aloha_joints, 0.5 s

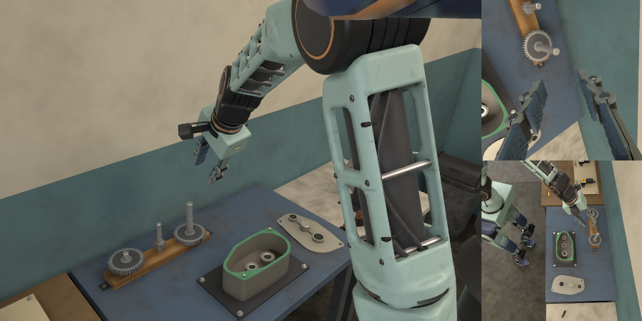R joints -24 17 -30 109 24 25 54, 618 -14 276, 54 0 -84, 81 25 53, 45. Torso joints 413. Camera -119 293 717, 78 -42 -47, -45 -89 4
[-0.419, 0.294, -0.529, 1.901, 0.413, 0.435, 0.941, 0.32, 0.413]

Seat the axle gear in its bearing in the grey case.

[-0.421, 0.420, -0.594, 1.824, 0.730, 0.509, 1.379, 0.32, 0.414]
